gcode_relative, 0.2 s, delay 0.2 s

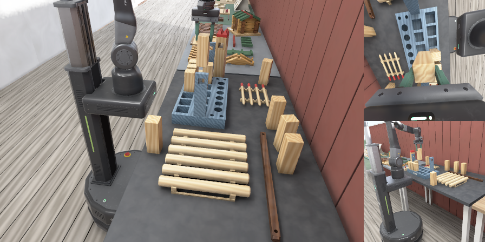R 412 45 1132, 0 -1 -100, -100 7 0, 49. Base. Camera 487 -1086 1454, -12 82 -56, 99 15 1

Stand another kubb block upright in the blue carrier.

G91 G1 X5.8 Y17.0 Z-30.6 A-0.3 B-0.4 C1.0 S39.5
